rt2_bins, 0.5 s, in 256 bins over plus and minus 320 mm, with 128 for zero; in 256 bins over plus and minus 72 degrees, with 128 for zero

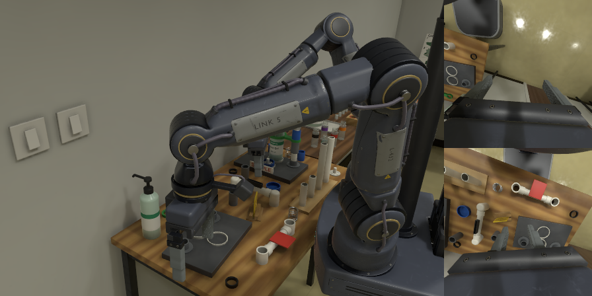R 380 -64 219, -9 -1 -100, -15 99 0, 41. L 349 470 324, 0 0 -100, 0 100 0, 110. Base. Camera 106 974 791, 32 -84 -43, -93 -36 1

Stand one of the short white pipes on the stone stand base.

0 103 80 111 127 137 149 160 128 128 128 128 128 128 0 128 128 128
